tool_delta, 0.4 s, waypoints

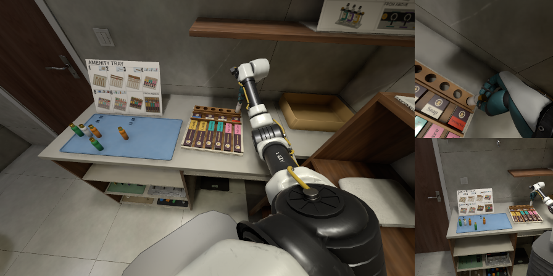R 199 452 678, -10 99 -13, 12 14 98, 12, tips 15 33 125, 21 60 124, 3 59 123, -10 40 66, -22 39 59. Base. Head -32 47. Camera 579, 2 76 65, 100 -2 0

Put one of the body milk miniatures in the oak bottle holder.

R501499506497497500488t500508498i500496499m500498499r500500500l500500500 B500500500
